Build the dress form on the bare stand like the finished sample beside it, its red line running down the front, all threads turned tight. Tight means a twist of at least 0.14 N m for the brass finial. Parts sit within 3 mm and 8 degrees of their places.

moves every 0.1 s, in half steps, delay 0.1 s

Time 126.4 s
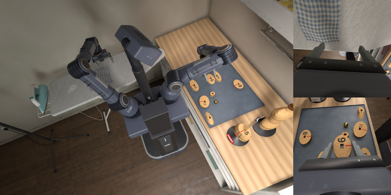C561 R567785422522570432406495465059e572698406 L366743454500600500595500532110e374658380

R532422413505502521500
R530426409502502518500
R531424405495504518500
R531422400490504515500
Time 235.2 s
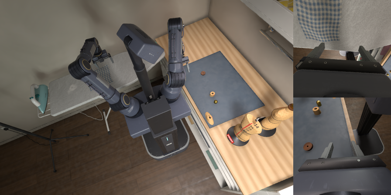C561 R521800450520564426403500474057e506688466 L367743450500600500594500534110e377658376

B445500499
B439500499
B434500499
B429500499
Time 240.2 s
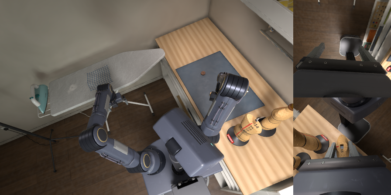C561 R559765348479581445411507545040e556659330 L401743359500600500594500533110e410658286

R518410478511574505500
R522406476510574507500
R527404472510574507500
R532404468511574508500
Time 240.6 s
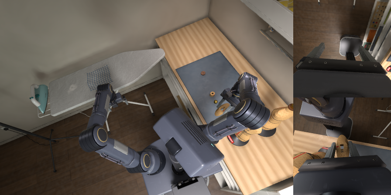C561 R563746344453584472448499585040e562657298 L401743359500600500594500533110e410658286

R537406465510574510500
R542408461509576509500
R549416458507576507500
R552424453507574507500
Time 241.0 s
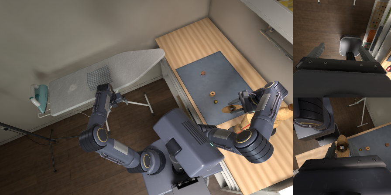C561 R570726336443581508500490600040e556661272 L401743359500600500594500533110e410658286

R554436450506574509500e439510458
R558444445504576512500e443506470
R560458442504576515500
R563472437506572519500
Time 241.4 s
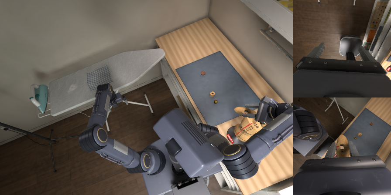C561 R582712326451577542553488584040e543664262 L401743359500600500594500533110e410658286

R570488427507570522500
R577502417508564523500 L500500500
R572520418506546519500e521514480
R563532424505528513500
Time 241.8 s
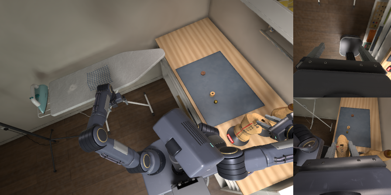C561 R596709311468568566588496547040e538664261 L401743359500600500594500533110e410658286

R544534443503514507500
R526528462
R513516482
hold
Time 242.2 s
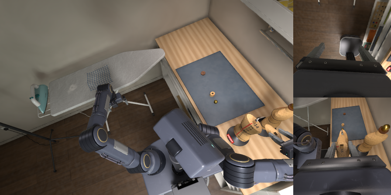C561 R606715298473563573594501534040e544668256 L401743359500600500594500533110e410658286

R500500500
hold
R498500503
R493500517
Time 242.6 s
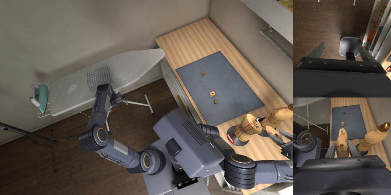C561 R607716298473564572594500534040e545668255 L401743359500600500594500533110e410658286

R485502539
R475502563
R470504581
R469508583
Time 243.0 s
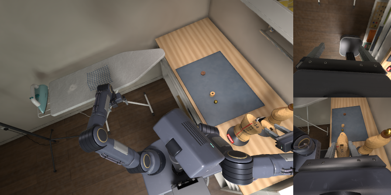C561 R603716307473564572594500535040e543666258 L401743359500600500594500533110e410658286

R473512574
R482516546
R490520525
R496524509
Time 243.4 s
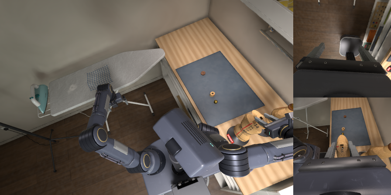C561 R598719321473564572594500535040e540662264 L401743359500600500594500533110e410658286

R499526502e507506490
R501526498
R500526497
R498526499
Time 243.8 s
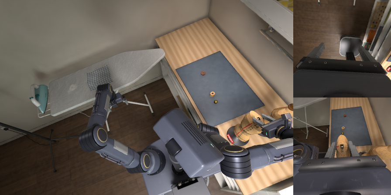C561 R598725321473564572594500535040e541663262 L401743359500600500594500533110e410658286

R500526500
R500536500
R498544499
R500540497
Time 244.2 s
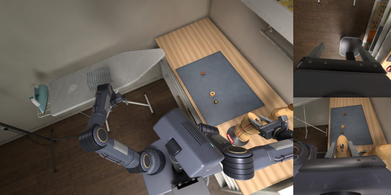C561 R598732322473564572594500534040e543664262 L401743359500600500594500533110e410658286

R500528497498500499517
R498514499
hold
R498504499
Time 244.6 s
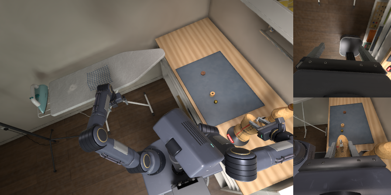C561 R598736321474564572594499534039e546665261 L401743359500600500594500533110e410658286

R498504499499500502500
hold
hold
hold
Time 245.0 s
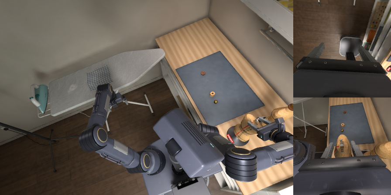C561 R598737321474564572594500534057e546665261 L401743359500600500594500533110e410658286

hold
R501498498
hold
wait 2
R503492482
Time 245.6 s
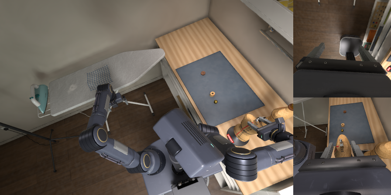C561 R598737321473564572594500534057e546665261 L401743359500600500594500533110e410658286

R500480468500500500489
R478462487498498499500
R448452525494496498500e441482518
R434466564483486493500e446476535
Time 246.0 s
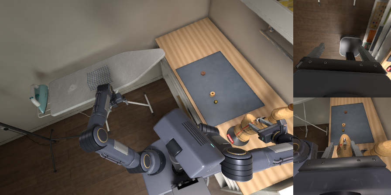C561 R595732319473565571594500535046e542664261 L401743359500600500594500533110e410658286

R437490587472476488500e471474548
R445518596460462487500e514472564
R458534592451452486500
R469550590452444488500
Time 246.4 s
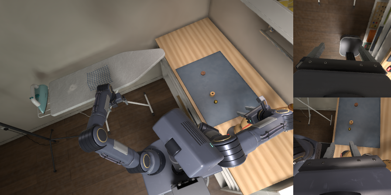C561 R583731337467582547584503554046e536659271 L401743359500600500594500533110e410658286

R478560592457440492500
R484570593463436496500
R488578594470434501500
R494582589480436508500
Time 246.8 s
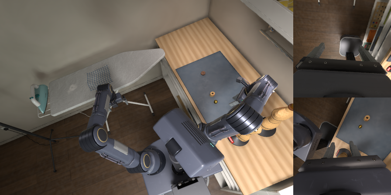C561 R578745356460592503554521582046e554655297 L401743359500600500594500533110e410658286

R498588587490436515500
R499592585500436524500
R500594583506438533500
R501590579511442540500
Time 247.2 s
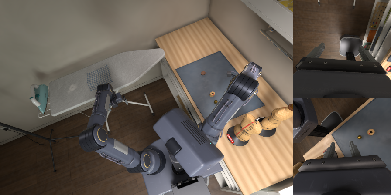C561 R577764375454585476507530595046e565664335 L401743359500600500594500533110e410658286

R501590576518446544500
R498592577522450549500
R495594577523458548500
R493586573519472535500
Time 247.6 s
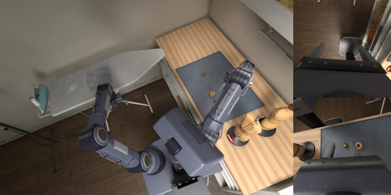C561 R577783392439571464462514591046e576690360 L401743359500600500594500533110e410658286

R489578568513482524500
R488558552508492510500
R490538535
R496514517503502500500
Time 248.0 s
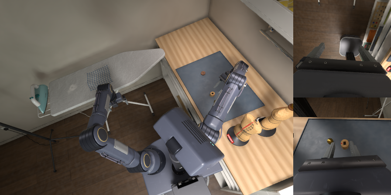C561 R574799405433564461450501587046e580716371 L401743360500600500594500533110e410658286

hold
hold
R500498497
R498500496500500500500
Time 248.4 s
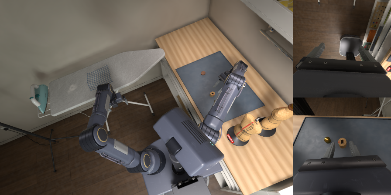C561 R574800407433564462451500587046e580719372 L401743359500600500594500533110e410658286

R489508492
R480518486
R471532482
R469540481
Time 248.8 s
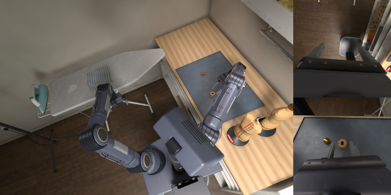C561 R572803405433564462451500587046e579718373 L401743359500600500594500533110e410658286

R477540484
R487532491
R495518494
hold
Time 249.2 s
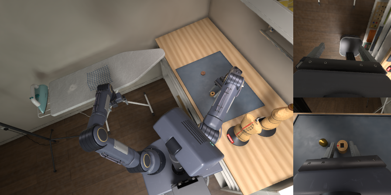C561 R567811403433564462451500587046e579720373 L401743359500600500594500533110e410658286

hold
R498498499500500500481
hold
hold
hold
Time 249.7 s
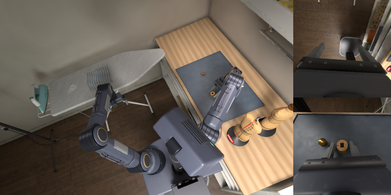C561 R567811402433564462451500587046e579721374 L401743359500600500594500533110e410658286

hold
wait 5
R500496497
hold
hold
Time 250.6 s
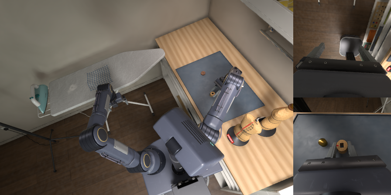C561 R567811402433564462451500587033e579721374 L401743359500600500594500533110e410658286

hold
R498478496
R500452493
R504420483500502497500
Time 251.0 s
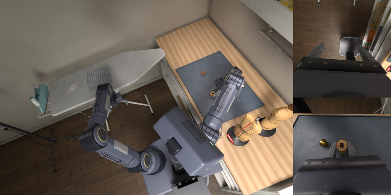C561 R567808402433564462451500587033e579719373 L401743359500600500594500533110e410658286

R506402470497506493500
R511386456495516487500
R515384447490526479500
R518384442487538469500
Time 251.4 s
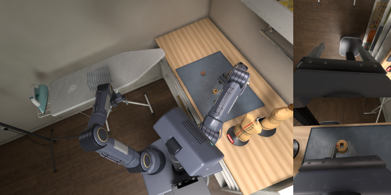C561 R569787396435568466459505591033e577700366 L401743359500600500594500533110e410658286

R520386436486550464500
R523388433489556463500
R526392428491558467500
R527396426497558473500
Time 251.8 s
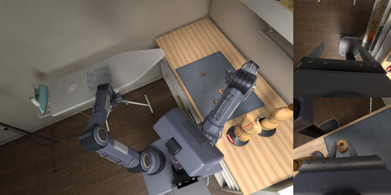C561 R574764382445581482497519598033e570672346 L401743359500600500594500533110e410658286

R528398425502556477500
R528400422507556480500
R531400417510556485500
R532404415516554491500e438478362
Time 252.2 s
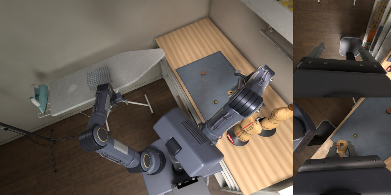C561 R580743367456589506540514590033e560657315 L401743359500600500594500533110e410658286

R535406412519554497500
R536410410523552502500
R537416409527550507500
R539424403531550512500
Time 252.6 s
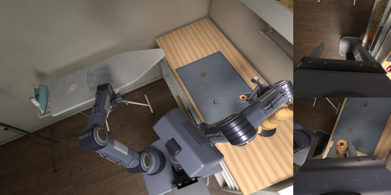C561 R587724348465587535572501569033e546654288 L401743359500600500594500533110e410658286

R542434395535548517500
R545454390531538519500e484510464
R547474387526530518500e507512469
R542500390520522514500
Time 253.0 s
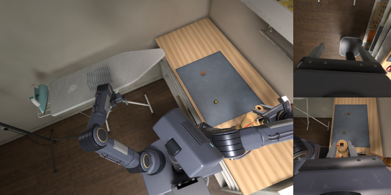C561 R596712326472571564591498542033e537656277 L401743359500600500594500533110e410658286

R536520403511512508500
R526526428505506503500
R516524453
R507516476
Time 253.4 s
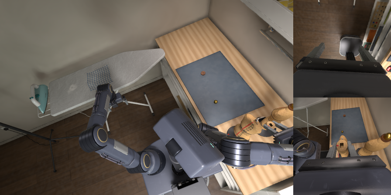C561 R603715307474564573594500534033e542659270 L401743359500600500594500533110e410658286

hold
hold
hold
hold
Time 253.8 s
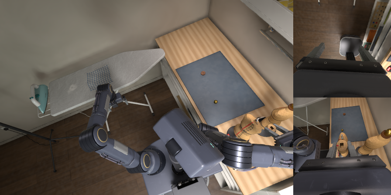C561 R603716306474564572594500534033e543660269 L401743359500600500594500533110e410658286

hold
R502500501
hold
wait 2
R491500520
